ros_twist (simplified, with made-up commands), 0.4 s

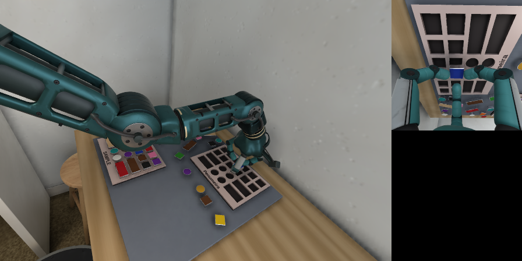R 670 -43 44, -2 19 -98, -90 43 10, 27, tips 0 -24 137, 20 12 137, -16 9 135. Base. Camera 283 -324 476, 47 66 -58, 86 -50 12

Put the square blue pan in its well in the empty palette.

twist: {linear: {x: 0.007, y: -0.007, z: -0.034}, angular: {x: 0.00, y: 0.00, z: -0.01}}
gripper: {position: 0.012}
thumb: {thumb_x: 0.000, thumb_y: 0.000, thumb_z: 0.000}
index: {index_x: 0.000, index_y: 0.000, index_z: 0.000}
middle: {middle_x: 0.000, middle_y: 0.000, middle_z: 0.000}
cmd_vel: {linear: {x: 0.000, y: 0.000}, angular: {z: 0.000}}
